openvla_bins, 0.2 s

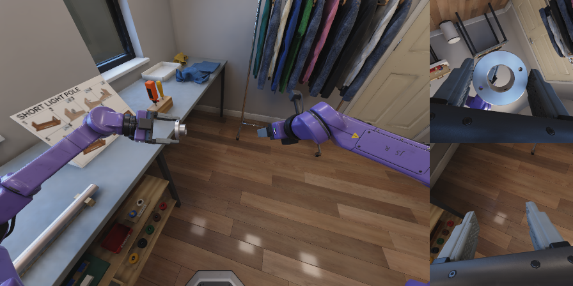R 196 -41 552, -19 1 98, 96 -19 18, 64. L -136 -44 536, 91 7 41, 0 -99 17, 71. Base. Head 0 45. Camera 605, 0 -71 -71

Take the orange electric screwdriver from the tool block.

128 128 128 128 128 128 173 128 128 128 128 128 128 166 144 128 135 128 128
